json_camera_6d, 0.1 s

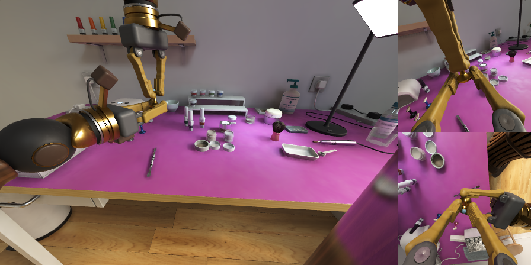R -110 -101 323, 0 88 47, -50 40 -77, 13. L -110 -67 341, 50 -40 77, 87 24 -44, 22. Camera 283, 1 -88 -47
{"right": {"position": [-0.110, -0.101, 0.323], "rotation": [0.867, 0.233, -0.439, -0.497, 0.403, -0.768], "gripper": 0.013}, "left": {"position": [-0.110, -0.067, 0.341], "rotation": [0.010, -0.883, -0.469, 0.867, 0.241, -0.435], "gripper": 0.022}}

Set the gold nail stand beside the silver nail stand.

{"right": {"position": [-0.110, -0.101, 0.323], "rotation": [0.868, 0.234, -0.439, -0.497, 0.404, -0.768], "gripper": 0.007}, "left": {"position": [-0.110, -0.068, 0.341], "rotation": [0.007, -0.883, -0.468, 0.867, 0.239, -0.437], "gripper": 0.011}}
